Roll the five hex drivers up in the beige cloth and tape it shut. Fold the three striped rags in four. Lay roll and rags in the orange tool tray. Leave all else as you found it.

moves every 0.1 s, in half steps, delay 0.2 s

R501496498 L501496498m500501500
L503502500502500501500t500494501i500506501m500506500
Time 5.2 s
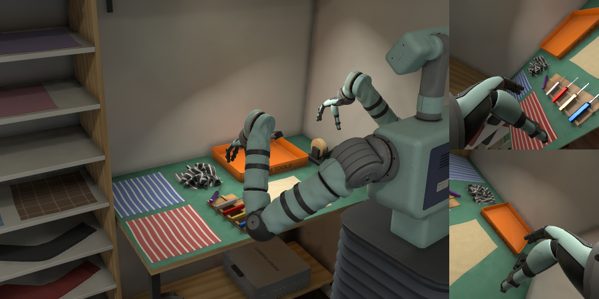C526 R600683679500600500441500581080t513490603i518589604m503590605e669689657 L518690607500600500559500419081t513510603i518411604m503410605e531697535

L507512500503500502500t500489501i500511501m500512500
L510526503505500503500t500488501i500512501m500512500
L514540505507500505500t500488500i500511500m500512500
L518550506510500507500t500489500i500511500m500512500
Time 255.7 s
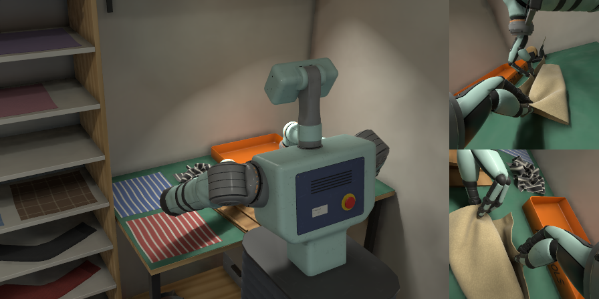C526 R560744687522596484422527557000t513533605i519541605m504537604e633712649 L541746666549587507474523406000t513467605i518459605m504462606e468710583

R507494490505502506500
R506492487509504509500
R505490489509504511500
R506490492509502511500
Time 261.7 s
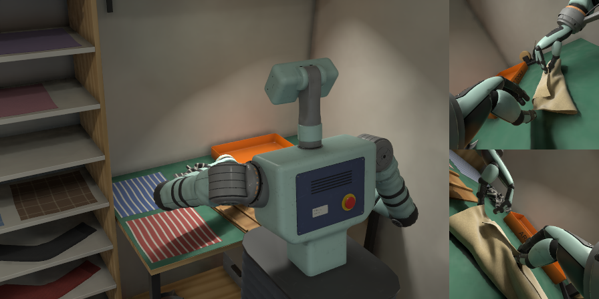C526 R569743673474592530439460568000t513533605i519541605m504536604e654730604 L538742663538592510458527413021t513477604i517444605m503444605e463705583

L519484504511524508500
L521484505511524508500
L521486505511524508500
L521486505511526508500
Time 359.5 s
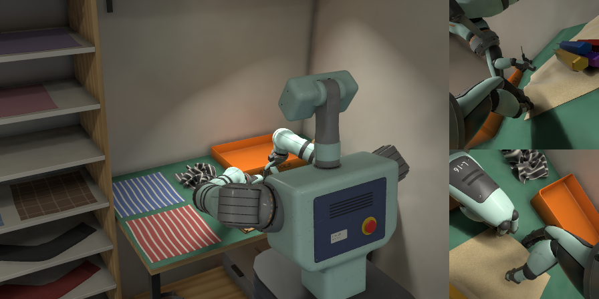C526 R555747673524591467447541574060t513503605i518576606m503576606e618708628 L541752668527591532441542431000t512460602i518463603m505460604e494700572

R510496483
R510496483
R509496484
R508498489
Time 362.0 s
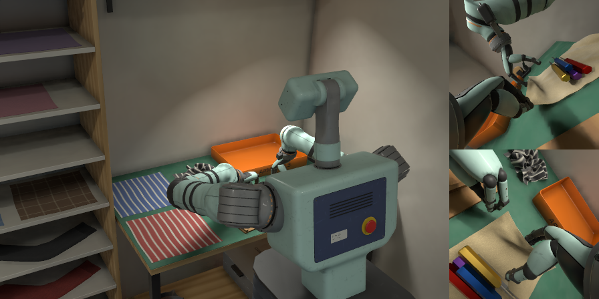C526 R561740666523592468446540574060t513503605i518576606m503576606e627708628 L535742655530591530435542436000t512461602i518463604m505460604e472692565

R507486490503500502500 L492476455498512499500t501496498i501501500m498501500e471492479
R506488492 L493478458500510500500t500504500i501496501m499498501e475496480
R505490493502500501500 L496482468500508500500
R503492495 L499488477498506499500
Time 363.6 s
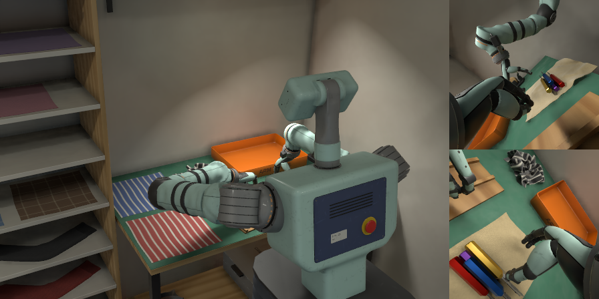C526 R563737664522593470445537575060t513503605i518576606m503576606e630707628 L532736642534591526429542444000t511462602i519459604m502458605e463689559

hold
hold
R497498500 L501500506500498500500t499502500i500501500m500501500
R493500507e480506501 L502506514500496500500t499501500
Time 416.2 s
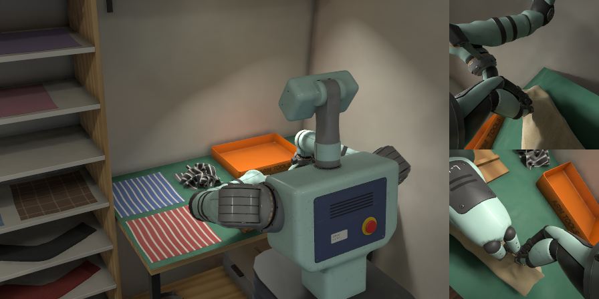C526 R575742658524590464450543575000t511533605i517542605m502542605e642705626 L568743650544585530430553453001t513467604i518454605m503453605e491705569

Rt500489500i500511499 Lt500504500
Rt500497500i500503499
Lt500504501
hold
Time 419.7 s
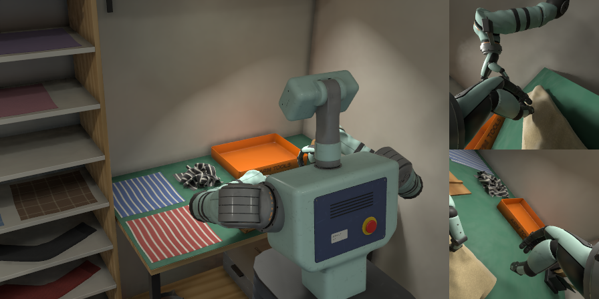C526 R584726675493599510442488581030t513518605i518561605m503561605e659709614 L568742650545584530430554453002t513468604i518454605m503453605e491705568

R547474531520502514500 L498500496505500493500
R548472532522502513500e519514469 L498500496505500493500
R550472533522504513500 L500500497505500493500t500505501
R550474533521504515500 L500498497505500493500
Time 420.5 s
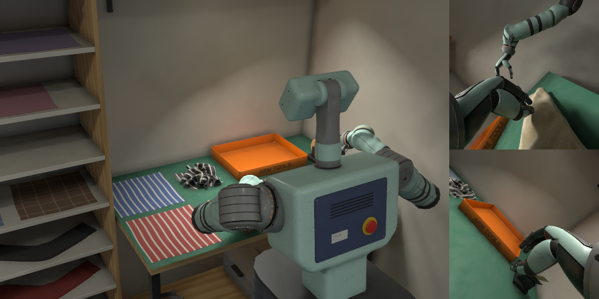C526 R605716691475589538451455574030t513518605i518561605m503561605e668712602 L568742650552578535436563457002t513468604i518454605m503453605e493713563

R547482534511506508500 L500498497505500493500
R549482535511506508500e501500498 L498500496505500493500
R546484532511504505500e498498503 L498500496503500495500
R540488531509504504500 L500498497503498495500
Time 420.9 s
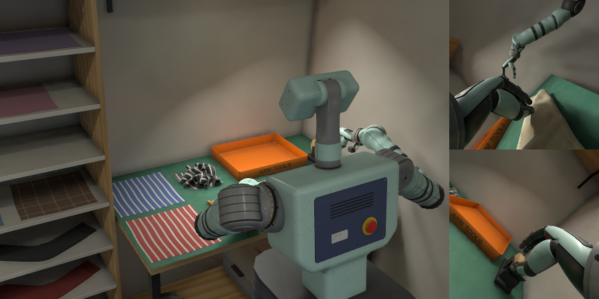C526 R615712699471584546456446572030t513518605i518561605m503561605e670710601 L568742649557574537439568459002t513468604i518454605m503453605e496717560

R532492528508504503500
R526496526
R523498526504502501500
R521500522
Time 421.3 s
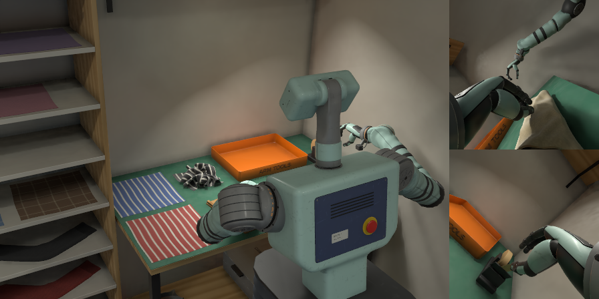C526 R623711706470581551459441570030t513518605i518561605m503561605e670709602 L568742649558572539441570459002t513468604i518454605m503453605e497718559

R516498516502502501500
R510496510502502501500
R505496503
hold
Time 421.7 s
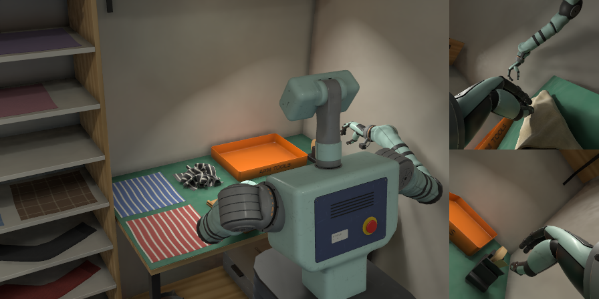C526 R627712711470580552460440569030t513518605i518561605m503561605e669708604 L568742649558572539441570459002t513468604i518454605m503453605e497718559

Lt499504502
hold
hold
Lt500504501
hold
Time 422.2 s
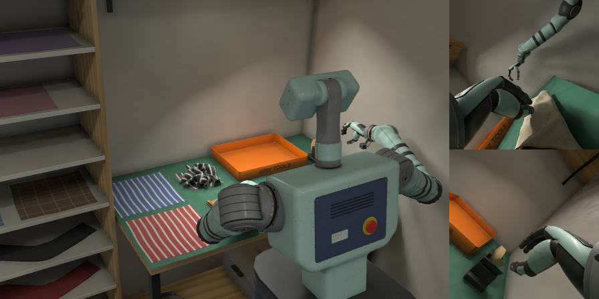C526 R627712711470580552460439569030t513518605i518561605m503561605e669708604 L568742649558572539441570460002t513468605i518454605m503453605e497718559

hold
Lt500505500
hold
Rt500504500i500499500m500498500
R496500499t500506500i500496500m500495500
R493506503m500495500
R493512507i500496500m500496500
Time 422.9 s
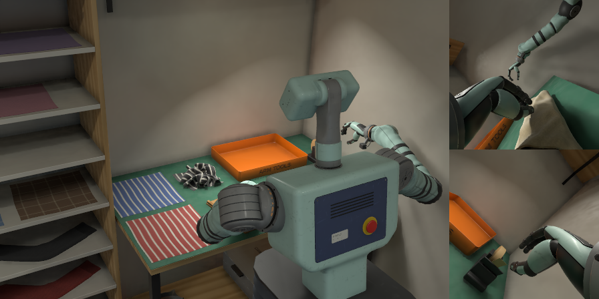C526 R627712711470580552460439569029t513519605i518560605m503560605e669708604 L568742649558572539441570460002t513468604i518454605m503453605e497718559

R487516511t500503499i500499500m500499500
R486520512t501508498i500496499m500498499
R486522512t500501500i500501500m500499500 Lt500503501
R486522512t500503499i500498499m500498499
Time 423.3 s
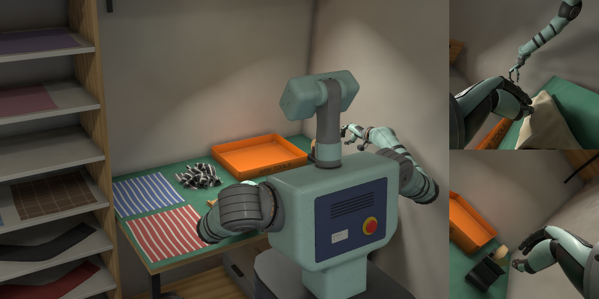C526 R625716714470580552460439569018t513525604i518556605m504555605e666710606 L568742649558572539441570459002t513468604i518454605m503453605e497718559

R489518512t499496501i500500501m500500501
R491514509
R493512507
R493512507
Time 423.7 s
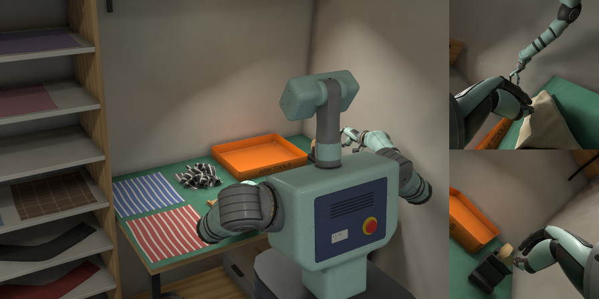C526 R623721717470580552460440569015t513527604i518555605m504554605e662712609 L568742649558572539441570459002t513468604i518454605m503453605e497718559

R494510505502502501500t500499500
R497504505
R498502503
hold
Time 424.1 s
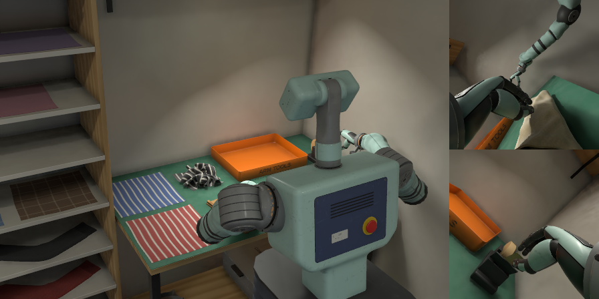C526 R621724719470579553461439569018t512524605i518555605m504554606e660712609 L568742649558572539441570459002t513468604i518454605m503453605e497718559

Lt499503501
hold
hold
Rt500503500i500496500m500495500
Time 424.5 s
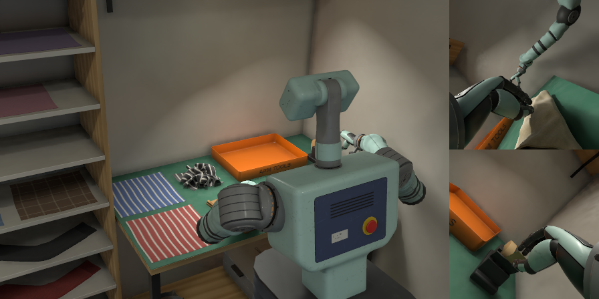C526 R621725720470579553461439569018t512524604i518555605m504554606e659713610 L568742649558572539441570460002t513468604i518454605m503453605e497718559

Rt500505500i500494500m500494500 L500498497t500503501
Rt500505500i500494500m500494499
Rt500505500i500494500m500494499
Rt500505500i500494500m500494500
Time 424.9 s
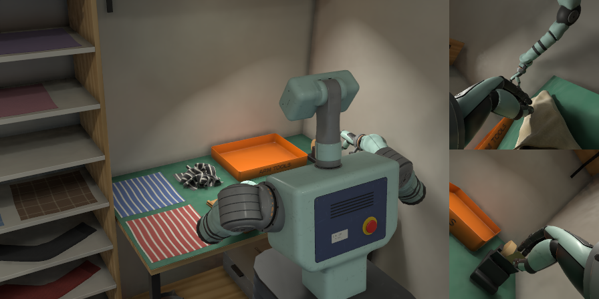C526 R621725720470579553461439569011t512527605i518551606m504550606e659713610 L568742649558572539441570460001t512467604i518454605m503453605e497718559

Rt500505500i500494500m500495500
Rt500505500i500495499m500496500
Rt500505500i500495499m500496500
Rt500506500i500494498m500495500 Lt500504501
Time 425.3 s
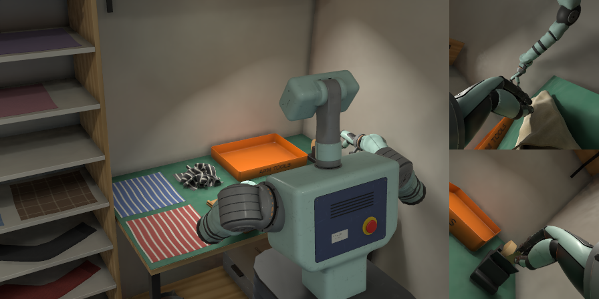C526 R621725719470579553461439569000t513532605i518545606m504544606e659713610 L568743649558572539441570460001t513467604i518454605m503453605e497718559

Rt500507499
Ri500497499m500498499
Rt501513496i499493497m500495497
Rt502519493i498489495m501493496
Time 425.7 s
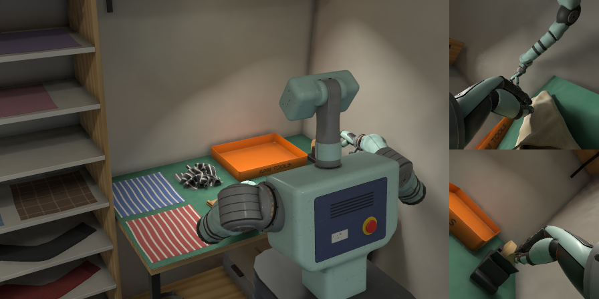C526 R621725719470579553461439569000t512533606i518543606m503541606e659713610 L568743649558572539441570460001t513467604i518454605m503453605e497718559

Rt502521491i498487494
Rm501493496
Lt500505501
hold
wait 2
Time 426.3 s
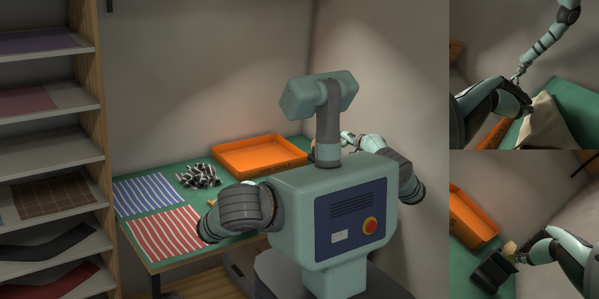C526 R621725719470579553461439569000t511534605i516543605m503540606e659713610 L568742649558572539441570460001t513468605i518454605m503453605e497718559

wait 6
R498494499498500499500
R496492502497500498500
R495490504497500498500
R494490505497500498500
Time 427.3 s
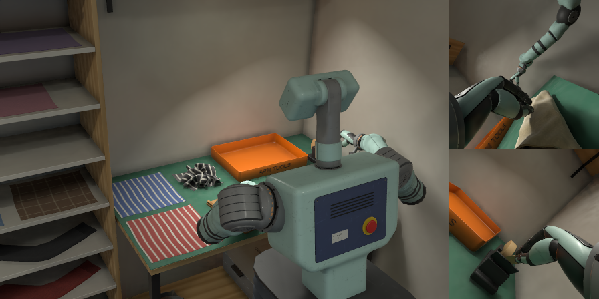C526 R621725720470580553461439569000t511534605i516542605m503540606e659712610 L568742649558572539441570460002t513468604i518454605m503453605e497718559

R494488505495500497500
R494488505495500497500
R494488505495500497500
R495486504495500497500
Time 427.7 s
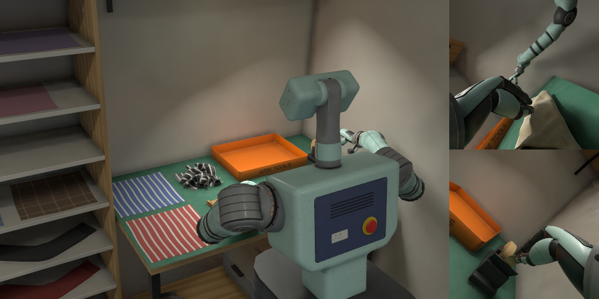C526 R620723721472582550460443572000t511534605i516542605m503540606e658710613 L568742649558572539441570460002t513468604i518454605m503453605e497718559

R496484502495500497500
R496482502
R497482500497500498500
R497482500497500498500
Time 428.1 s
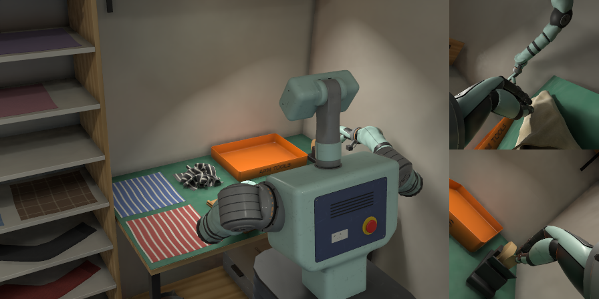C526 R619722723474585546458447574000t511534605i516542605m503540606e657707616 L568742649558572539441570459001t513468604i518454605m503453605e497718559

R497480500497500498500
R498480499
R498482496
R499482494
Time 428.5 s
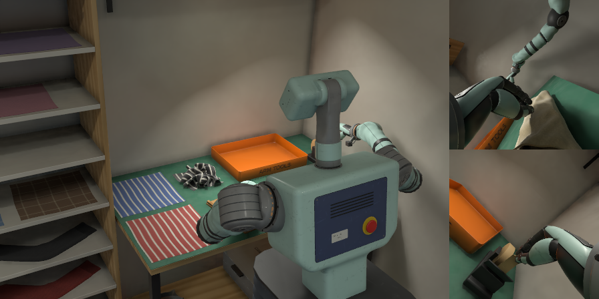C526 R619719724475586544457449575000t511534605i516542605m503540606e657705618 L568742649558572539441570460002t513468604i518454605m503453605e497718559

R499484494
R499486494502500501500
R501486496
R501488496502500501500
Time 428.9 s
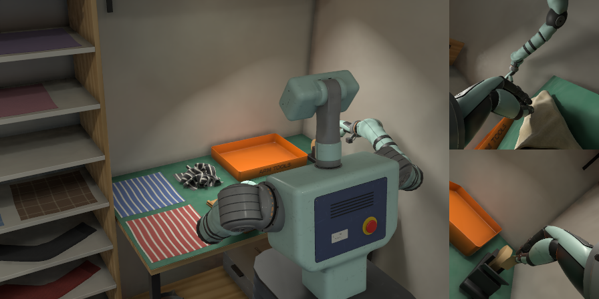C526 R619716723475586544458449575000t511534605i516542605m503540606e658704618 L568742649558572539441570460002t513468604i518454605m503453605e497718559

R502488494 Lt500504500
R502486494502500501500
R499488494
R499490494 Lt500504501
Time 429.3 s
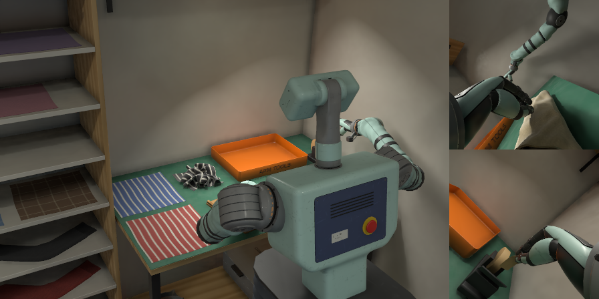C526 R619714723475585545458448574000t511534605i516542605m503540606e659704617 L568743649558572539441570460002t513468604i518454605m503453605e497718559

hold
hold
hold
R494494491502500501500
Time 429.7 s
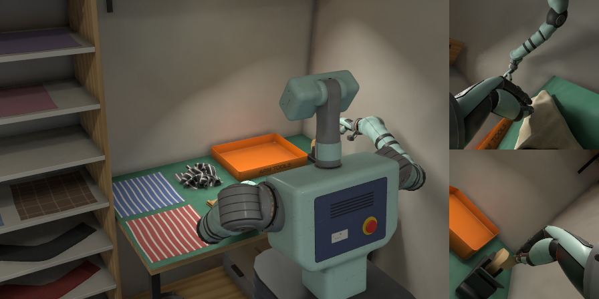C526 R619713723474585546458448574000t511534605i516542605m503540606e660703617 L568743649558572539441570460002t513468604i518454605m503453605e497718559

R489494480 Lt500503502
R481492467504498501500
R477490457e509522477
R473490452503498502500 Lt500503501
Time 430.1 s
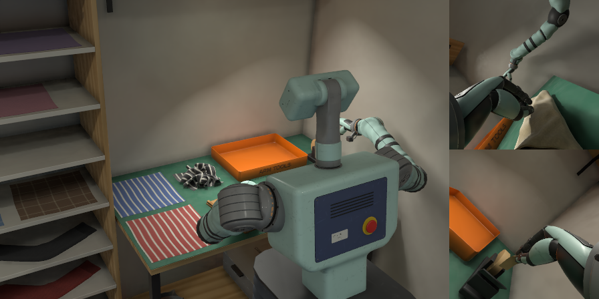C526 R617713720474585546458447574000t511534605i516542605m503540606e661704616 L568742649558572539441570460002t513468604i518454605m503453605e497718559

R470492449505498503500
R468492448505498503500
R468494448503496502500
R465500446503496502500 Lt499504501
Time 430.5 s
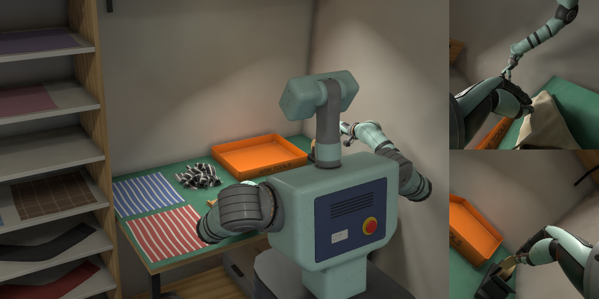C526 R611711710472582549458443571000t511534605i516542605m503540606e663709610 L568742649558572539441570460001t513467605i518454605m503453605e497719559

R462506443503498502500
R462510443505498503500
R460514442505498503500
R457514443505498503500 Lt500505500
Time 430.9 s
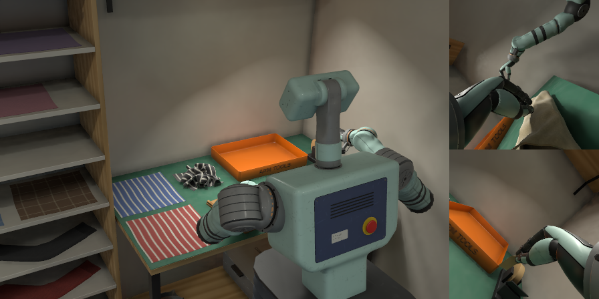C526 R603713697469580552458440568000t511534605i516542605m503540606e663718601 L568742649558572539441570460001t513467605i518454605m503453605e497718559

R457514443503498502500
R460514442503496502500e472540460
R460514442505496503500e468540458
R457514443505498503500e471538458
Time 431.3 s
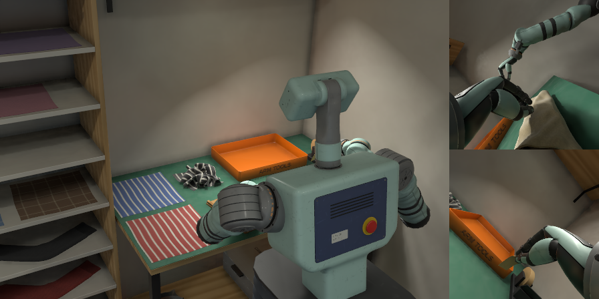C526 R595716686468578553459437566000t511534605i516542605m503540606e659725594 L568743649558572539441570460002t513468604i518454605m503453605e497718559

R459516444505498503500e470534456
R462514446e470530456 Lt500503501
R463514449503498502500 Lt500503502
R468514458
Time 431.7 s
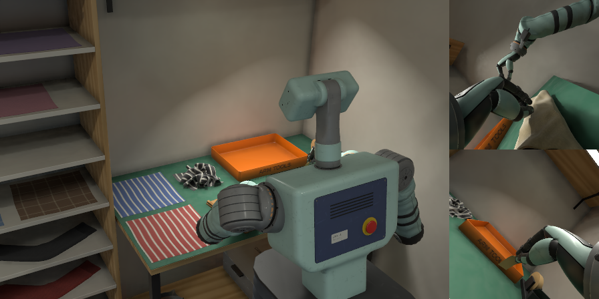C526 R585721672465575556459434563000t511534605i516542605m503540606e651735582 L568743649558572539441570460002t513468604i518454605m503453605e497719560

R473514466
R475512473
R477512477
R479512478
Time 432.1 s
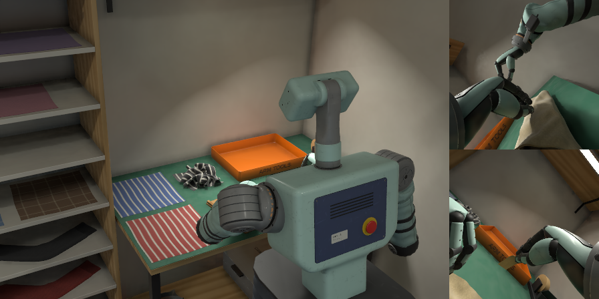C526 R578724665464574557460433562000t511534605i516542605m503540606e645739574 L568742649558572539441570460001t513467605i518454605m503453605e497719560

R479512478
R479510478
R481510479
R486508482
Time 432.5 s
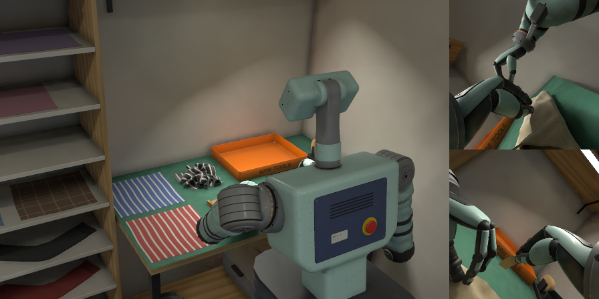C526 R574727660464574556460433562000t511534605i516542605m503540606e641741569 L568742649558572539441570459001t513467605i518454605m503453605e497719560

R491504489 Lt500505500
hold
hold
hold
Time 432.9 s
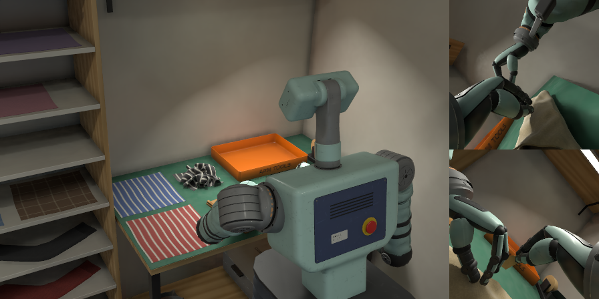C526 R572729658464574556460433562000t511534605i516542605m503540606e639742566 L568743649558572539441570460002t513468604i518454605m503453605e497719560

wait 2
R500500497 Lt500503501
R499502494
R500506493502498501500 Lt500503502
R501510491
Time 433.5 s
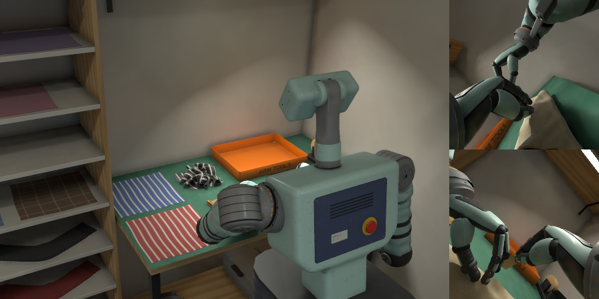C526 R572730658464574556459433562000t511534605i516542605m503540606e639742566 L568743649558572539441570460002t513468604i518454605m503453605e497719560

R503514492
R503516492
R501514491
R503512490
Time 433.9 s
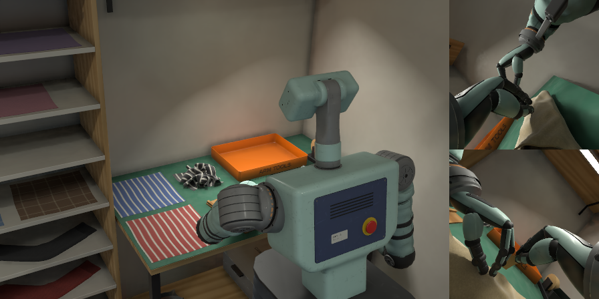C526 R572733656463574556459432561000t511534605i516542605m503540606e641741563 L568742649558572539441570460001t513467605i518454605m503453605e497719560

R504510491 Lt499504501
R503506492
R503502492
R504502491
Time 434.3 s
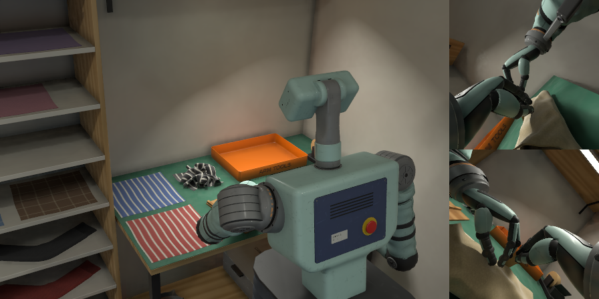C526 R573736655463574556459432561000t511534605i516542605m503540606e642741561 L568742649558572539441570460001t513467605i518454605m503453605e497719560

R504502491 Lt500504500
R503500492502500501500
R503500492503500502500
R505504493505500503500 Lt500504501
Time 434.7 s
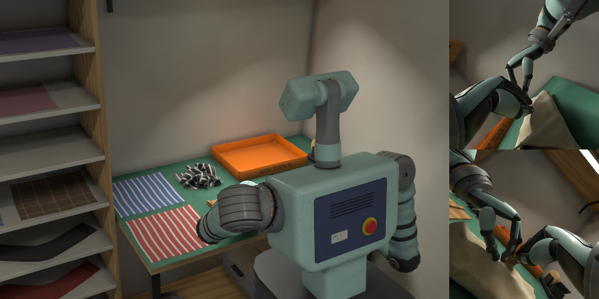C526 R574737653463573557460432561000t511534605i516542605m503540606e643741559 L568743649558572539441570460001t513468604i518454605m503453605e497719560

R505504493507500505500
R502504494508500503500
R502506494506500502500
R502506494505500503500
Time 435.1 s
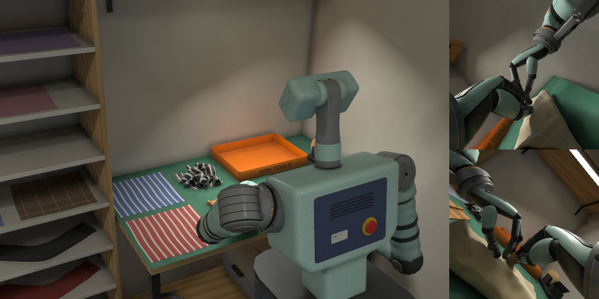C526 R574738652461570560461428558000t511534605i516542605m503540606e644740556 L568742649558572539441570460002t513468604i518454605m503453605e497719560

R502504494505500503500
R502504494505500503500
R501506496505500503500
R502506497505500503500
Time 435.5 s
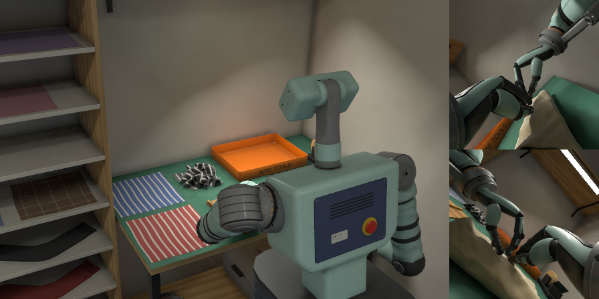C526 R575739652459567562463426556000t511534605i516543605m503540606e644740554 L568742649558572539441570460002t513468604i518454605m503453605e497719560

R502502497
R501500496502500501500
hold
hold
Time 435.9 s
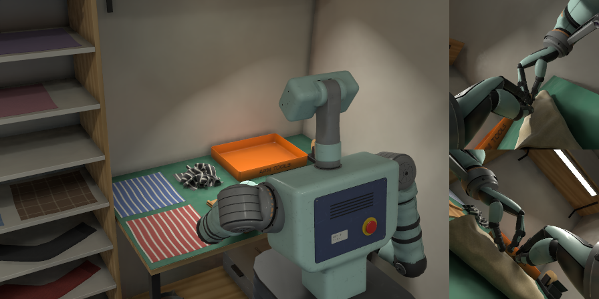C526 R575741651458564564465423554000t511534605i516543605m503540606e645739552 L568742649558572539441570460002t513468604i518454605m503453605e497719560

R498498499 Lt500503501
hold
hold
hold
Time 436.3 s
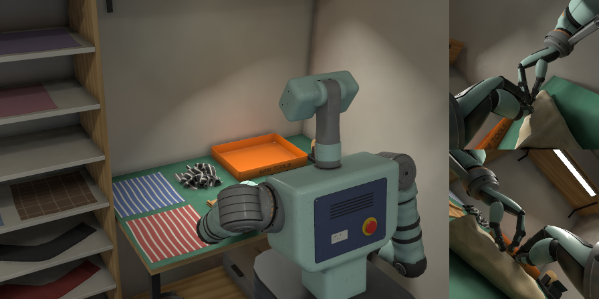C526 R575741651458564564465423554000t511534605i516543605m503540606e644740552 L568742649558572539441570460001t513468604i518454605m503453605e497719560

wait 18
Rt503520492
Rt502511496i501495498m500501498
Rt502493499i502510501m500514500
Rt501482500i501518501m500525502
Rt501478500i501521500m500519501
Rt500484500m501512499
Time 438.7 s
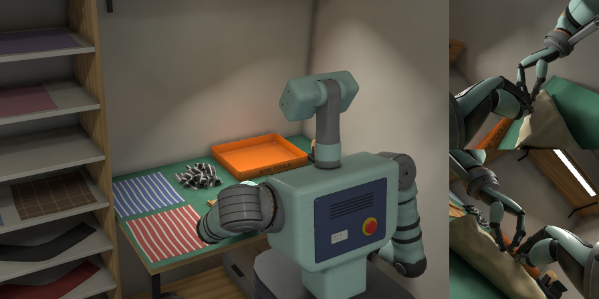C526 R575741651458564564465423554010t513529605i518550606m503553606e644740552 L568742649558572539441570460001t513468604i518454605m503453605e497719560

Ri500507499
Rm500502499
Rt500498499
hold
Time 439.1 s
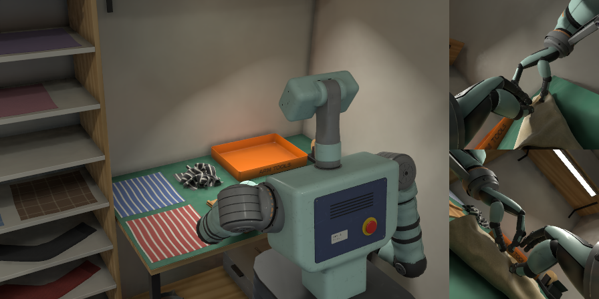C526 R575741651458564564465423554038t513514605i518565605m504564605e644740552 L568742649558572539441570460001t513468604i518454605m503453605e497719560

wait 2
R502496497
hold
R502496494 Lt499504501
Rt500500501
